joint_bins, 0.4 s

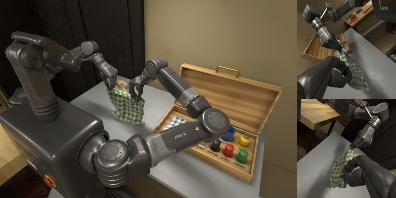R joints 91 37 -68 110 104 -74 -12, 392 -33 213, 0 0 -100, 7 100 0, 0, tips 16 43 123, 24 57 125, 6 54 126, -10 43 56, -22 42 51. L joints 85 53 -60 111 112 -81 -28, 393 148 213, 0 0 -100, -5 100 0, 0, tips 17 -41 124, 23 -58 125, 7 -50 127, -10 -43 56, -22 -42 51. Torso joints 276. Base. Camera -138 -441 724, 66 43 -62, 53 -85 -1

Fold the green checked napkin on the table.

117 121 121 103 121 133 103 0 128 128 128 128 128 128 128 128 128 128 128 128 128 128 128 118 117 121 103 117 132 106 0 128 128 128 128 128 128 128 128 128 128 128 128 128 128 128 128 128 128 128
